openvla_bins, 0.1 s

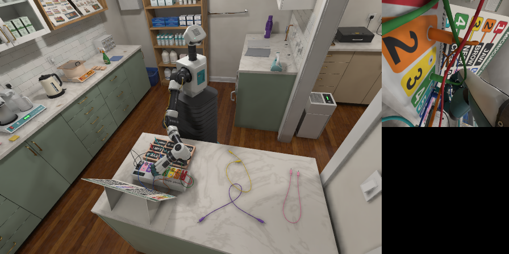R -237 261 1115, -80 23 55, -28 67 -69, 0, tips 15 39 106, 19 53 110, 6 45 63, -10 43 56, -22 42 51. Base. Camera 1898, -9 -73 -68

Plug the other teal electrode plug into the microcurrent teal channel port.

128 128 128 128 128 128 0 128 128 128 128 128 128 128 128 128 128 128 128 128 128 128 128 128 128
